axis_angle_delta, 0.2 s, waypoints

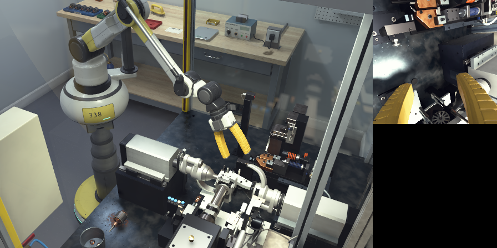R 692 459 257, 52 28 -81, 58 58 57, 75. Camera 1570 -62 1145, -76 27 -60, 32 95 2

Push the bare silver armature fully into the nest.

done
